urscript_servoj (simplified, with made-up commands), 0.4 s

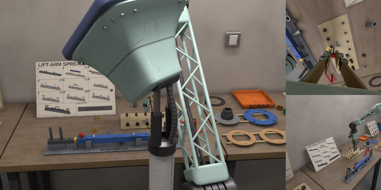R joints 17 37 91 -9 58 -48, 777 -276 97, -12 -9 -99, 58 -82 1, 16. Torso joints 17. Base. Camera -490 549 869, 77 -48 -42, -53 -85 0
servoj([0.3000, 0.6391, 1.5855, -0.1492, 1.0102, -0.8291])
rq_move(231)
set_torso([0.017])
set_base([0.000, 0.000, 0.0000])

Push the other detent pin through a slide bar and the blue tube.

servoj([0.1143, 0.7459, 1.5106, -0.3706, 1.5243, -0.4338])
rq_move(255)
set_base([0.000, 0.000, 0.0002])
